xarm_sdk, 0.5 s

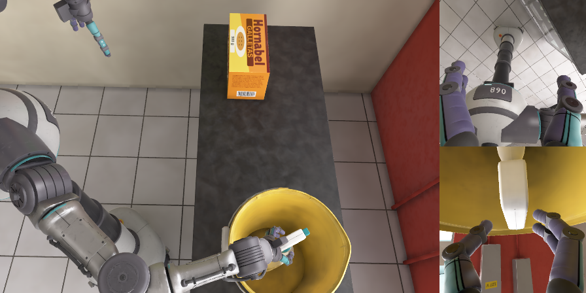R 326 -576 283, 61 -19 -77, 30 95 0, 38, tips 0 -25 96, 8 24 97, -8 24 97. L 272 -45 565, 0 0 -100, 0 -100 0, 83, tips 0 50 96, 8 -49 97, -8 -49 97. Camera 100 -574 1077, 33 31 -89, 72 -70 2
right.set_servo_cartesian([326.3, -576.5, 283.5, -179.9, 39.9, 162.7])
right.set_gripper_position(393)
right.move_thumb(0.0, -25.4, 95.8)
right.move_index(7.6, 24.4, 96.7)
right.move_middle(-7.6, 24.3, 96.8)
left.set_servo_cartesian([272.4, -44.8, 564.9, 180.0, 0.0, 0.0])
left.set_gripper_position(850)
left.move_thumb(0.0, 50.0, 96.0)
left.move_index(7.6, -49.3, 96.7)
left.move_middle(-7.6, -49.3, 96.7)

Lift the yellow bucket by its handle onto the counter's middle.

right.set_servo_cartesian([309.5, -558.6, 309.2, -164.9, 33.9, 179.6])
right.set_gripper_position(479)
right.move_thumb(0.0, -31.0, 95.8)
right.move_index(7.6, 30.5, 96.8)
right.move_middle(-7.6, 30.4, 96.8)
left.set_servo_cartesian([272.7, -44.8, 564.8, 180.0, 0.0, 0.0])
